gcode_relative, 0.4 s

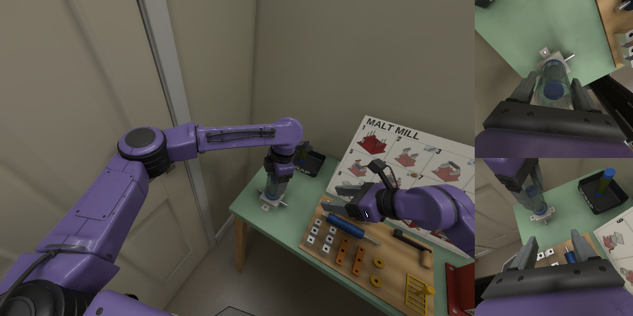R 488 -154 155, 38 60 -70, 85 -53 0, 66. L 536 12 105, 0 0 -100, -89 -46 0, 67. Base. Camera 128 23 622, 67 20 -72, 28 -96 0

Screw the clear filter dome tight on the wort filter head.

T2 G91 G1 X0.2 Y0.9 Z-0.7 A0.1 B0.0 C45.1 S67.5
